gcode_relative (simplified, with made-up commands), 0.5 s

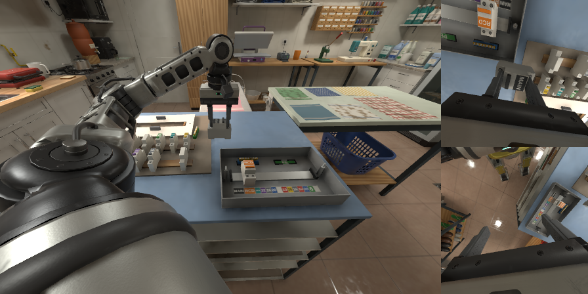R 279 -42 443, 0 0 -100, 0 100 0, 110. L 388 392 176, 0 0 -100, -74 67 0, 44. Base. Head 48 39. Camera 97 64 426, 52 58 -63, 74 -67 0

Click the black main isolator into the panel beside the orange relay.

T2 G91 G1 X-11.7 Y-58.6 Z-5.2 A-0.1 B0.1 C-41.2 S34.1
